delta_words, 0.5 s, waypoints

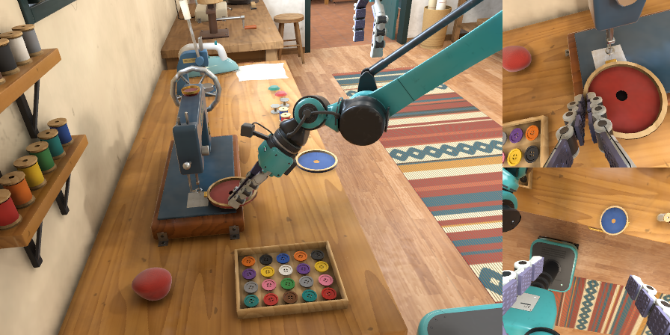R 239 264 896, 0 100 0, -6 0 100, 116. L -69 528 722, -66 75 -4, -6 0 100, 4. Camera 611, -4 53 85, 100 7 0

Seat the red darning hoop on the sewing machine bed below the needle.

R right 0 tipaway 0 L down 10 close 4
